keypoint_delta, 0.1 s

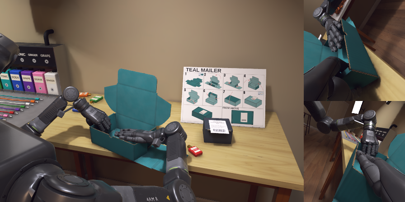R -98 592 823, -50 86 5, -73 -45 51, 25, tips 49 106 74, 26 141 101, 5 150 106, -17 145 97, -40 123 85. L -254 574 951, 12 96 24, -90 0 44, 16, tips 16 -37 123, 21 -66 125, 4 -69 126, -13 -71 122, -27 -73 109. Base. Camera 608, -1 40 92, 100 2 0

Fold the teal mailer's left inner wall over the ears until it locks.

R500512499502501496495496501t502498503i500503496m500503496r500500500l500500500 L512502518508500499499500501t500498499i500499500m500498500r500498500l500497500
